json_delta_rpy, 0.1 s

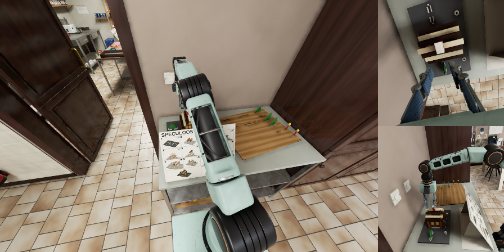R 711 60 236, 6 0 -100, -100 -4 -5, 42. Base. Camera 0 122 743, 71 -11 -70, -16 -99 0

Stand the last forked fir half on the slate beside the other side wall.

{"arm": {"position": {"x": 2.8, "y": -21.4, "z": 4.7}, "rotation": {"roll": -2.4, "pitch": -1.4, "yaw": 0.1}}}
